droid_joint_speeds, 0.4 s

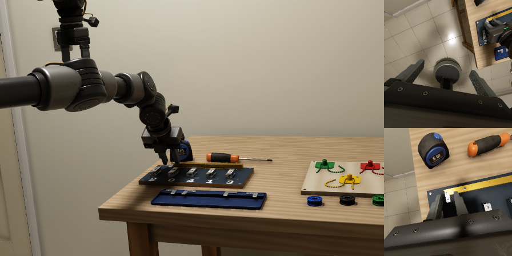R joints 89 -2 -118 33 -41 17 -73, 794 -56 39, 43 29 -85, 54 -84 -1, 28. L joints 130 -3 -137 55 -77 60 138, 618 135 323, 0 0 -100, 0 -100 0, 110. Torso joints 658. Camera -90 -1304 476, 60 77 -22, 78 -62 -7

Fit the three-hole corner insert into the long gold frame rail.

[0.28, 0.29, 0.23, 0.74, -0.22, -0.31, 0.19, 0.74, 0.00, -0.01, -0.01, -0.01, 0.00, 0.01, 0.00, 0.00, 0.000]
